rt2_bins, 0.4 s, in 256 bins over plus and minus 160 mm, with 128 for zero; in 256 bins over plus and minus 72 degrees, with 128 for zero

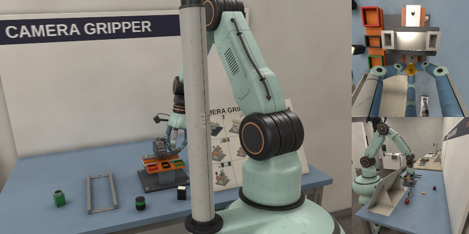R 421 133 101, -7 21 -98, 87 -46 -17, 19, tips 0 -18 146, 16 11 146, -12 10 146. Base. Camera -625 420 574, 92 -26 -30, -29 -96 -4

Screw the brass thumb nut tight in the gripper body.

0 128 128 128 128 128 122 247 128 128 128 128 128 128 127 127 129 128 128 128
